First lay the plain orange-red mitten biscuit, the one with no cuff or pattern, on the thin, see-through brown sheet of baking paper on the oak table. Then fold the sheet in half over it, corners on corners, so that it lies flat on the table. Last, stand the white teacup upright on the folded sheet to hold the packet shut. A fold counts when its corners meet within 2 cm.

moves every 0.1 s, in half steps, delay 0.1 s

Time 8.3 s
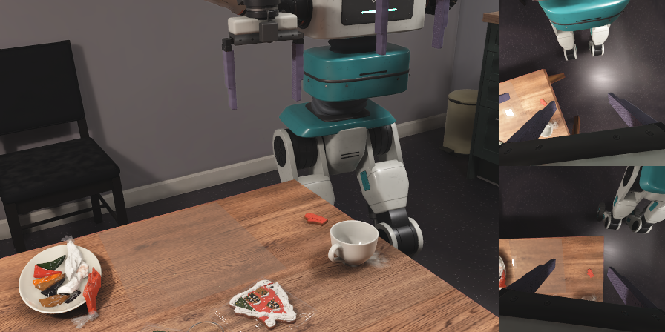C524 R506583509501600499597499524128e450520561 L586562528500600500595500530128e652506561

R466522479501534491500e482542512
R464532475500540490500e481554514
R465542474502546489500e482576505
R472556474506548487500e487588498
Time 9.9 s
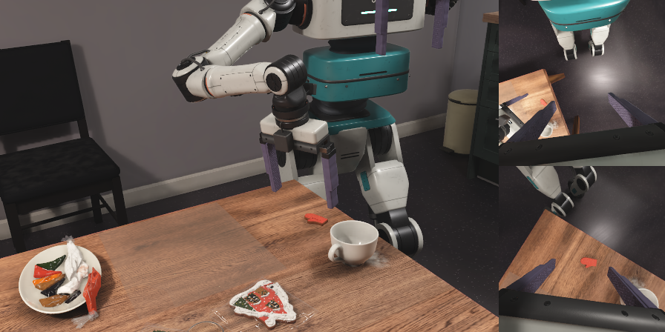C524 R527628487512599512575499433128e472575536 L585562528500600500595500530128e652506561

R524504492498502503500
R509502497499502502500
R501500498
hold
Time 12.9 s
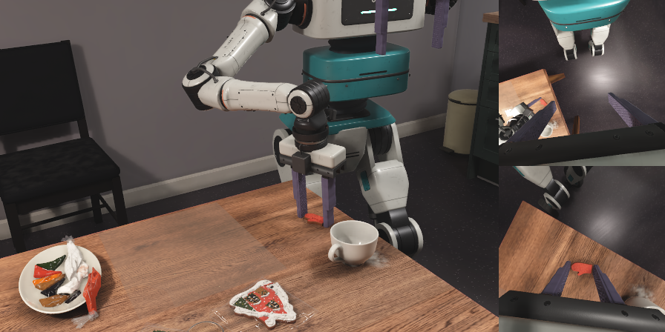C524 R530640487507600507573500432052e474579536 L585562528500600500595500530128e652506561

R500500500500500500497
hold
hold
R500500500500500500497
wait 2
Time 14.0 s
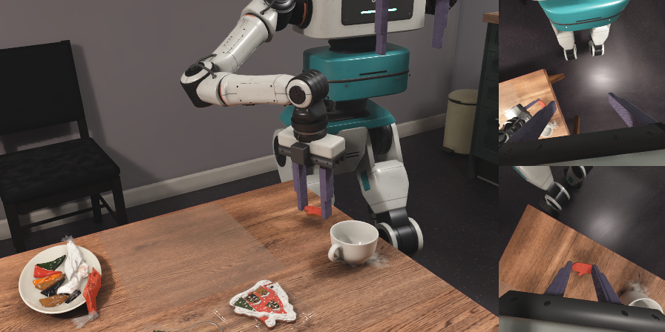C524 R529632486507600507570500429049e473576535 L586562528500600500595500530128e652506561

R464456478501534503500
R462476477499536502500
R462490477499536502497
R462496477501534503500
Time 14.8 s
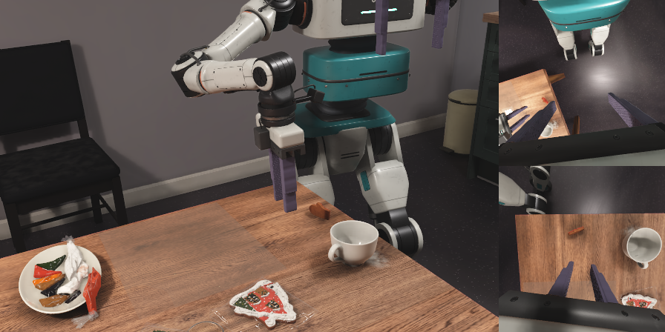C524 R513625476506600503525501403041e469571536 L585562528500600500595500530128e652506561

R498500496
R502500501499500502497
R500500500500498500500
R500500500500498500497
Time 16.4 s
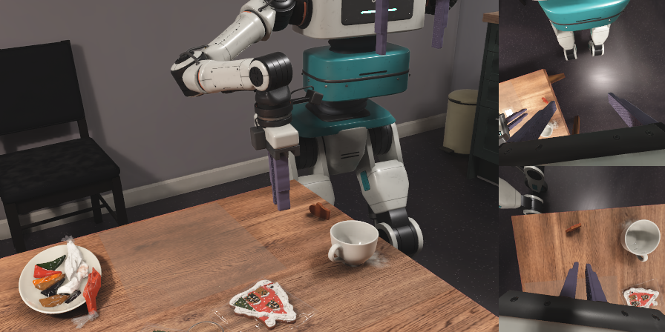C524 R512625476506600502524501403017e469571536 L585562528500600500595500530128e652506561

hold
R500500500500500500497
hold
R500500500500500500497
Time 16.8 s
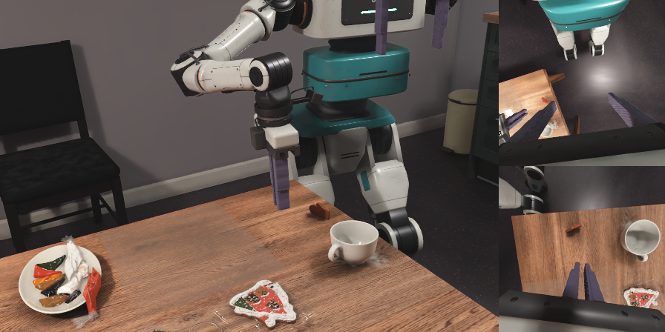C524 R512625476506600502524501403011e469571536 L585562528500600500595500530128e652506561

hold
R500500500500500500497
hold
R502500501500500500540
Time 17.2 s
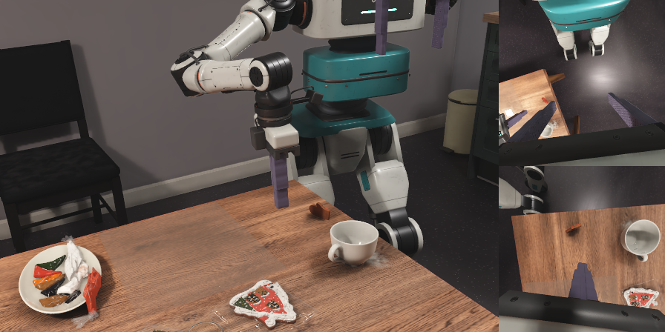C524 R512625476506600502524501403000e469571536 L585562528500600500595500530128e652506561

R507502504498494503540
R512504508495488504540
R520504513493482507540
R526506518490478510540
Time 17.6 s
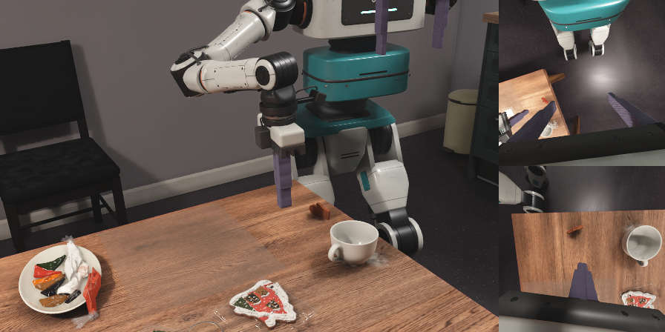C524 R515625477502600499532499405017e469572537 L585562528500600500595500530128e652506561

R530506520489474512540
R530506520489472512534
R530506520491472513500
R531508521491474513500
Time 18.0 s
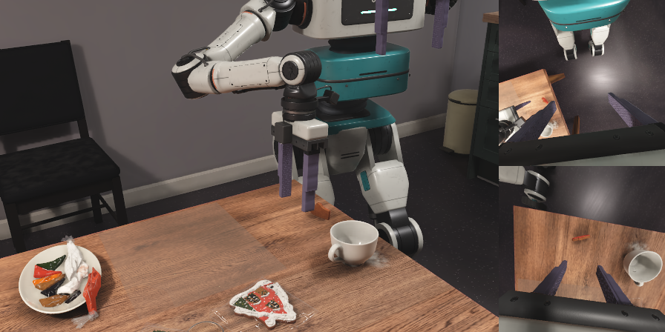C524 R521627481495599492549495413072e469573537 L585562528500600500595500530128e652506561

R531506521491474513500
R529506522492474516500
R530506520493474517500
R529506517495476514500
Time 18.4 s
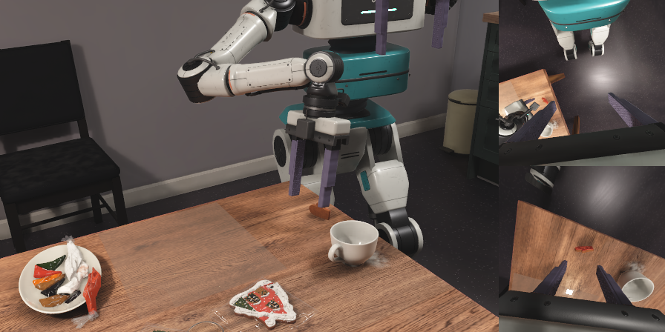C524 R528628487484597482568497427072e474575534 L585562528500600500595500530128e652506561

R522504515497482512500e515494486
R513502509497488508500e508488488
R507500504
hold
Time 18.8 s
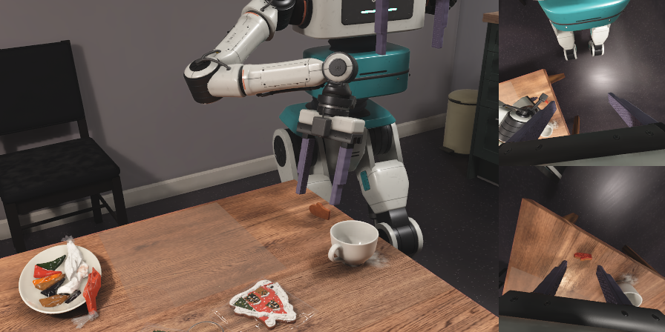C524 R532629489481595478575500434072e476574532 L586562528500600500595500530128e652506561

R500500500500500500500
R500500500
R502502501
R504514505495500504500
R509528508489500509500e512506493
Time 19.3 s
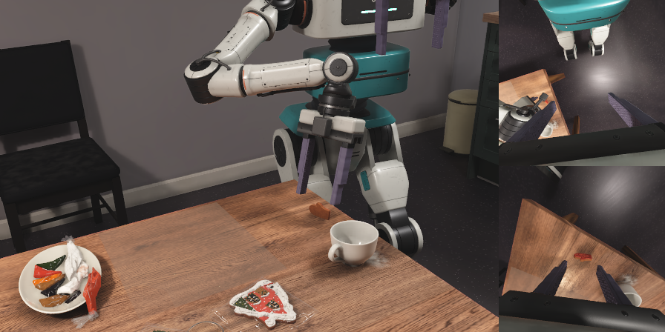C524 R532629489480595478575500434072e476574532 L586562528500600500595500530128e652506561

R510532510488500511500e514500490
R507532507492500509500e514498490
R504530505495500504500e509498494
R501524503e502496497
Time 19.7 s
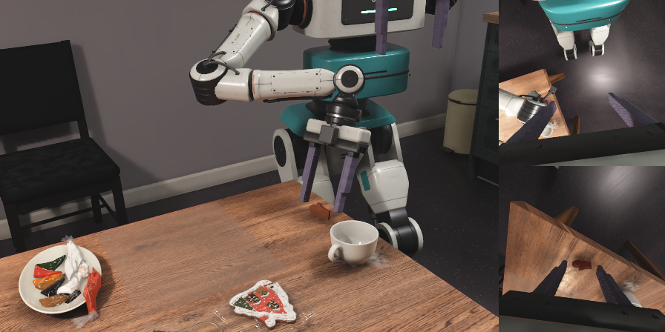C524 R534636491474592470575500434072e479575531 L586562528500600500595500530128e652506561

R499514502500500500500
hold
hold
hold
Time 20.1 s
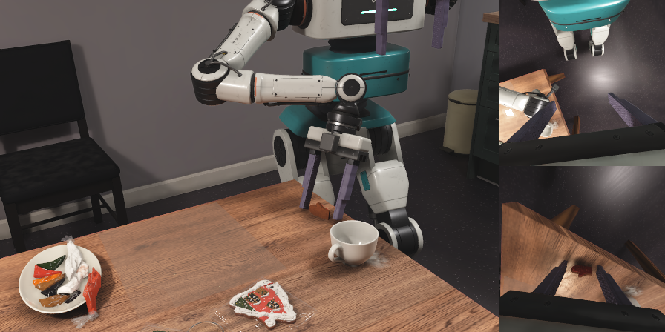C524 R534639491473591470575500434072e479575530 L586562528500600500595500530128e652506561

R500500500500500500497
R500500500500500500496
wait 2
R500498500500500500497
hold
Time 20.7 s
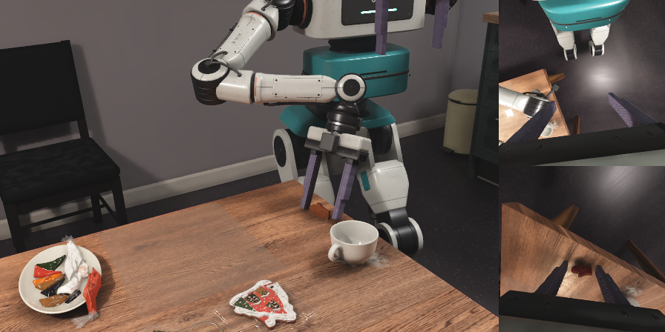C524 R534639491473591470575500434065e479575530 L586562528500600500595500530128e652506561

R501500498500500500497
hold
R500500500500500500497
hold
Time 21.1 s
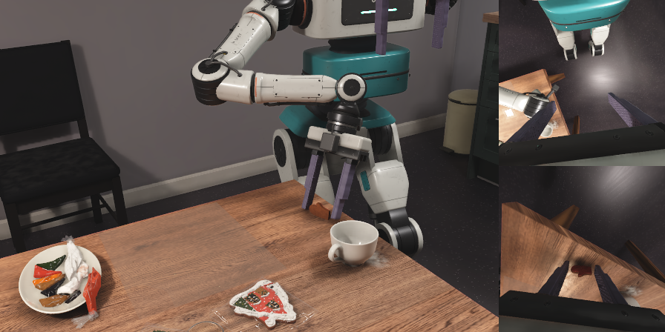C524 R534639491473591470575500434059e479575530 L585562528500600500595500530128e652506561

R500500500500500500497
R500500500
R500500500500500500497
hold
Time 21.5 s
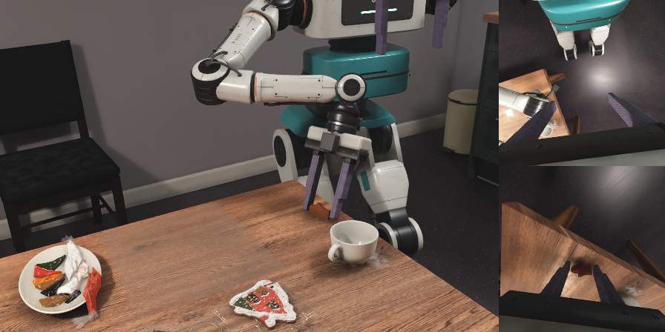C524 R534639491473591470575500434053e479575530 L585562528500600500595500530128e652506561

R500500500500500500497
hold
R500500500500500500497
hold
hold
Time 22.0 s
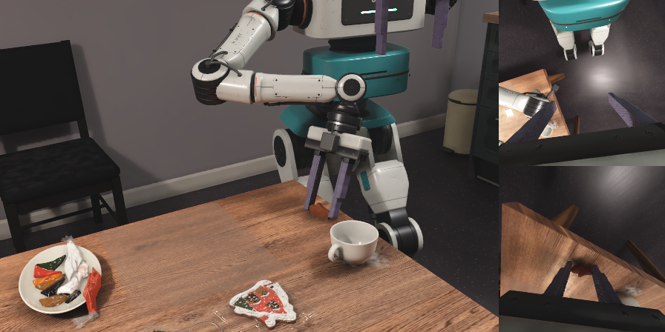C524 R534639491473591470575500434049e479575530 L585562528500600500595500530128e652506561

hold
R500490500495504497500
R501480498491510492500
R499470497488516485500
R496464495486520481500
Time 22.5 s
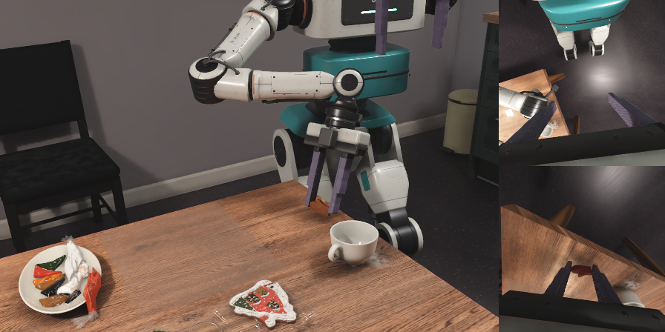C524 R534635491477591466570491429049e476573531 L586562528500600500595500530128e652506561

R492466490485522480500
R487474487486522478500
R481482485486522478500
R474486482486524478500
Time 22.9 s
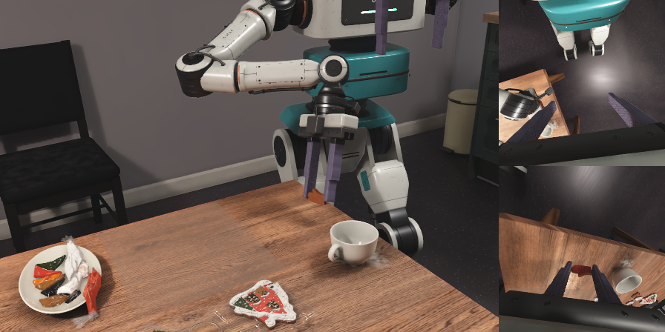C524 R532629489484590460556475421049e471571535 L586562528500600500595500530128e652506561

R470492480485524475500
R467498478485522475500
R464500475487520477500
R464498475488520475500
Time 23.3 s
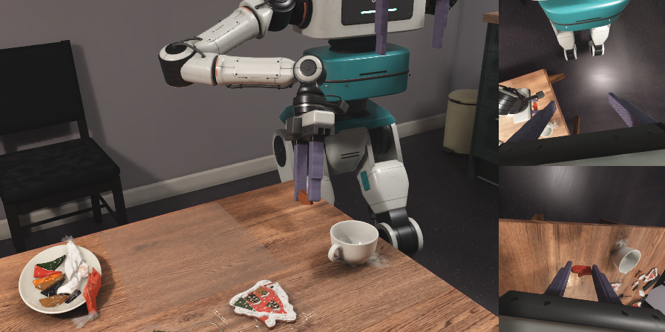C524 R524628483494587451532455417049e458565545 L585562528500600500595500530128e652506561

R465500476488522475500
R465500476489522473500
R464498475489520473500
R462498474491520474500
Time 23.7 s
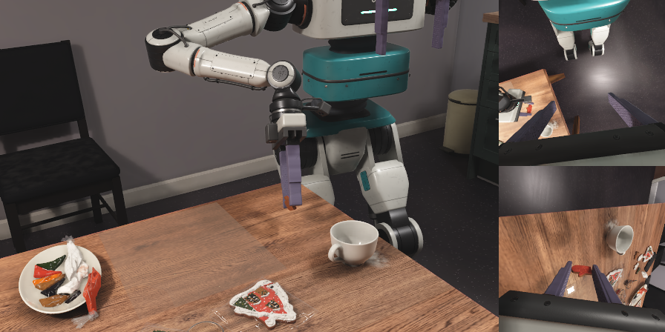C524 R516627478503583444508444417049e451558554 L585562528500600500595500530128e652506561

R464498475492520473500
R465498476490520472500
R462498477490518472500
R464500478493518471500
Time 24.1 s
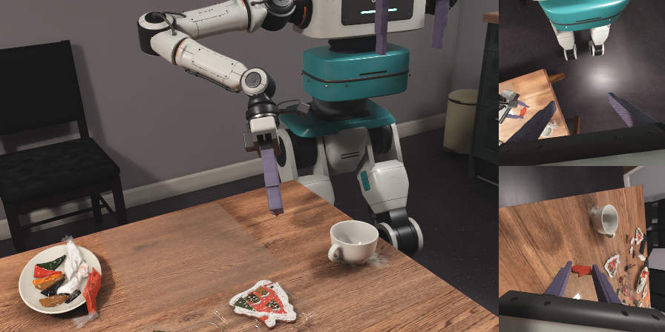C524 R508627472511577438483440422049e446550560 L585562528500600500595500530128e652506561

R464498475493518471500
R464498475493518471500
R462498477493518471500
R465498476494516469500
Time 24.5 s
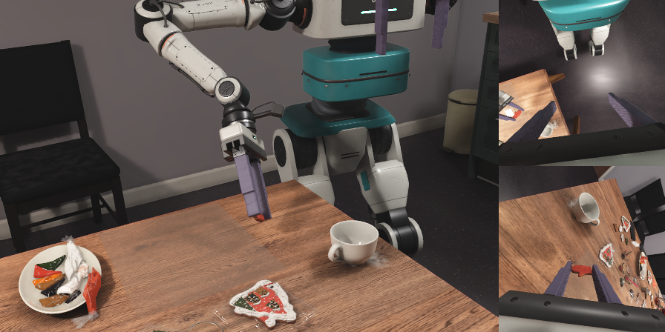C524 R499627467519571432459443429049e444544564 L585562528500600500595500530128e652506561

R465498476494516469500
R462496477496516471500
R462496477497516469500
R465496476496514471500
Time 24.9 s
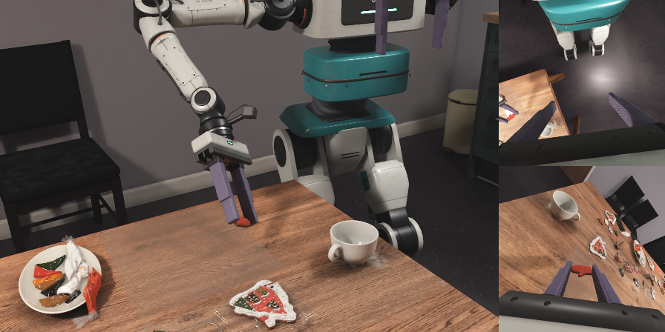C524 R491626462526563427438453437049e444542566 L585562528500600500595500530128e652506561

R474498482497510476500
R483498489498508484500
R487498491499506487500
R487498491498506489500e497516508 Le498500499
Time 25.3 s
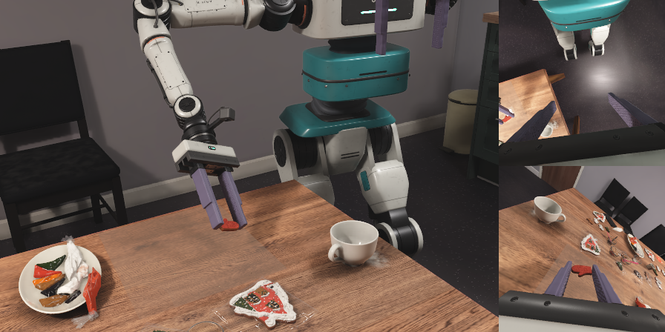C524 R487626459530559425428462442049e444543567 L586562528500600500595500530128e652506561

R487500491498506489500e498516506
R485498490497506486500e497518508 Le500500500
R482500490498506484500e499514504
R481500489500506483500e501514503
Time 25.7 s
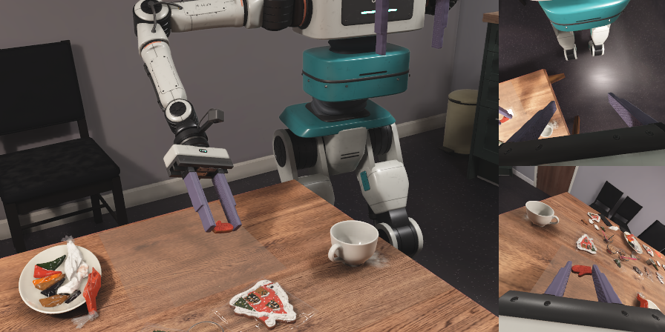C524 R483625457533555423422469445049e443546568 L585562528500600500595500530128e652506561

R483500489500506483500e500512500 Le500504500
R482502488501508481500
R472496481499510473500
R463504480500510468500
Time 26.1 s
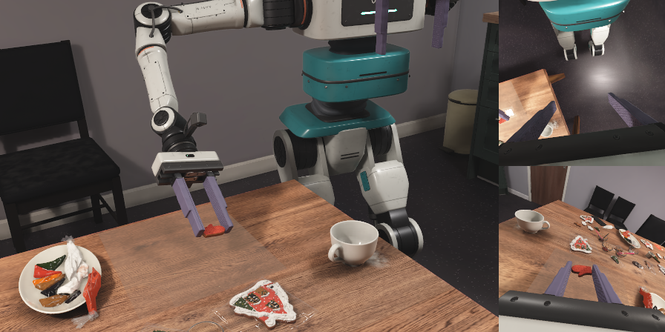C524 R478625454537549421415483450049e444548567 L586562528500600500595500530128e652506561

R461512476501510467500e517494454
R467526480499508473500e522496442
R482542488498506484500e527508446
R493550496e523518455
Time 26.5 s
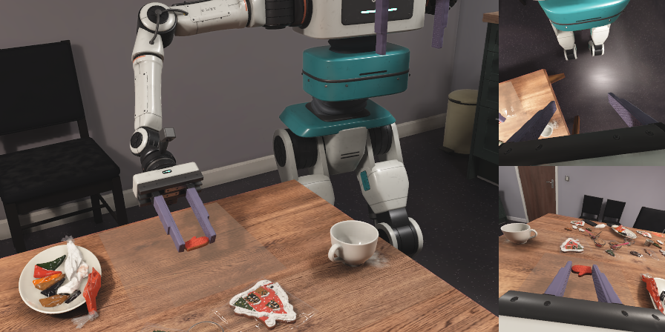C524 R472631449541541418411500455049e448548555 L586562528500600500595500530128e652506561

R498540499e516518472
R500522500e507514490
hold
R500502500
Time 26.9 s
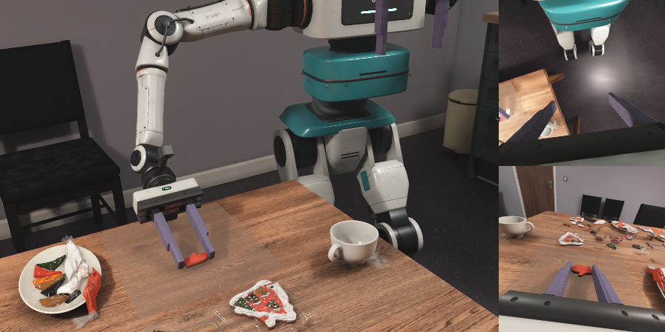C524 R471637449541541418411500455049e451551552 L585562528500600500595500530128e652506561

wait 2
R502502501
R500504500500500500536
hold
R500502500
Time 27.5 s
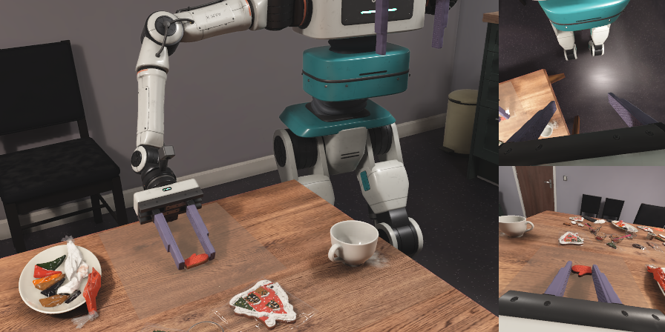C524 R471637449541541418410500455049e451551551 L586562528500600500595500530128e652506561

hold
hold
hold
hold
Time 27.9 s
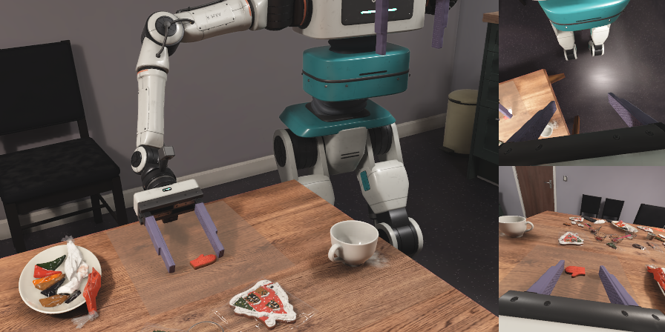C524 R472637449541541418410500456085e451551551 L586562528500600500595500530128e652506561

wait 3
R500506500
R498510503
R492510516e493506514
R483510532e484502530
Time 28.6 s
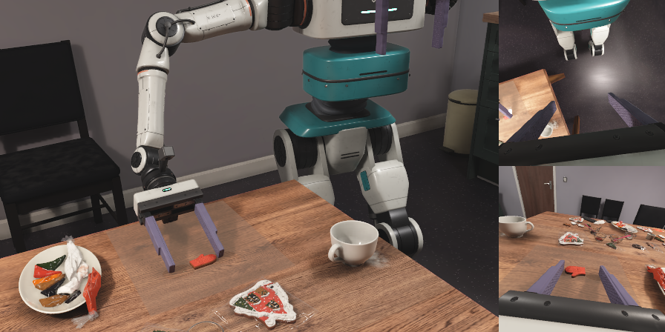C524 R471637450541540418410500456085e450552552 L586562528500600500595500530128e652506561

R476510546e482494534
R475510551e484492535
R476510546e486494531
R480510540
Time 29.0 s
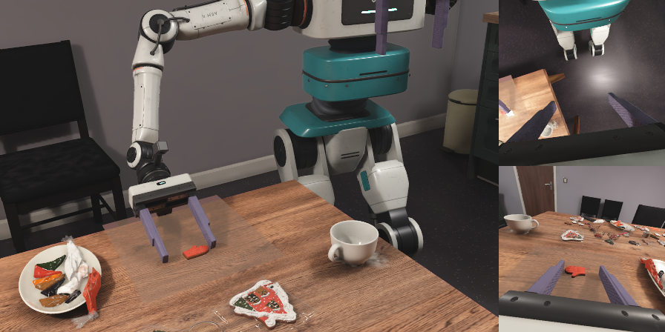C524 R466637460541539418410500456085e447551560 L586562528500600500595500530128e652506561

R489510524
hold
hold
hold
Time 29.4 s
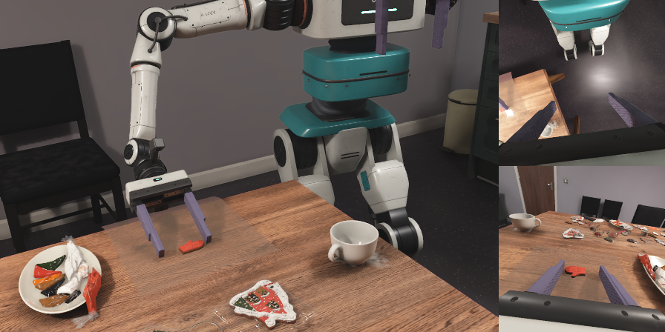C524 R465637462541539418410500456085e446550561 L586562528500600500595500530128e652506561

hold
hold
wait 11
R498490503
R494470508503500502540
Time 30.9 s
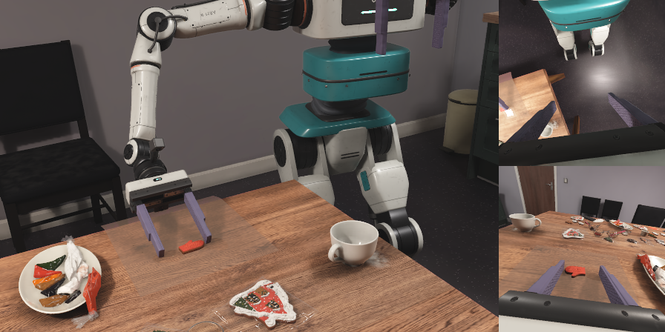C524 R465637463541540418410500455085e445549563 L586562528500600500595500530128e652506561

R488458528503500502500
R476466556506500502500
R466482578506500502500
R460496594508498503500
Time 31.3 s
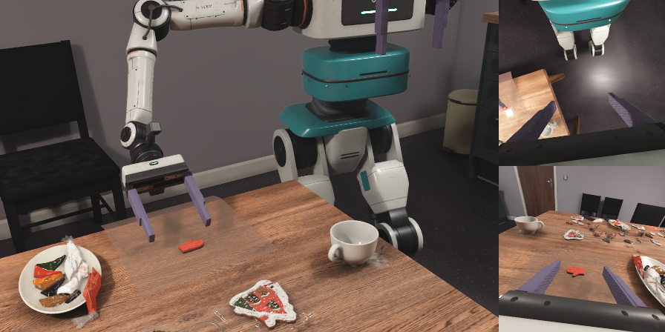C524 R461630472540544419410500456124e441542576 L586562528500600500595500530128e652506561

R459502600509498504500
R459502600509498504500
R460500601509498504500e501464552
R458502602509498504500e505460539
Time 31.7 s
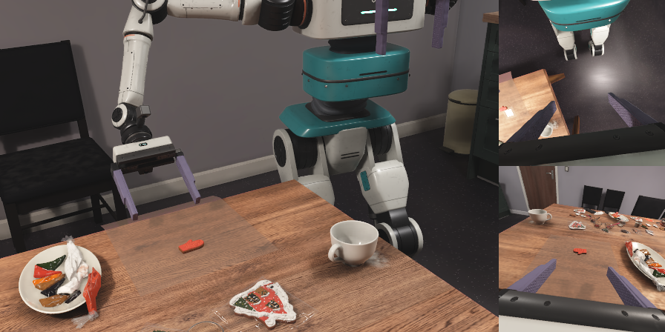C524 R451630494539551423411500455125e441534589 L586562528500600500595500530128e652506561

R459504600508498503500
R460510594505500503500
R471536572495500497500e496520481
R483562546485500490500e492562429
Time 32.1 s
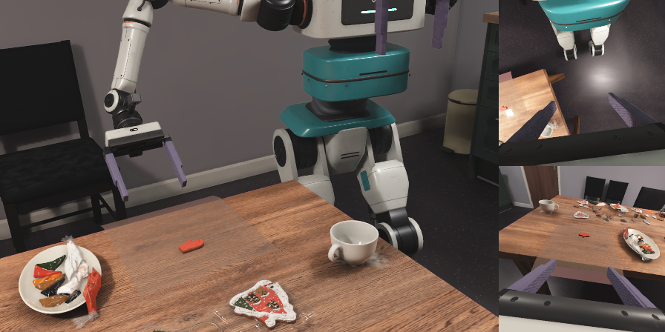C524 R442632515537554425411500455125e441531591 L586562528500600500595500530128e652506561

R492564519482500490500e497578404
R497548498485498494500e512580390
R501540488485500494500e525588391
R504542491486502493500
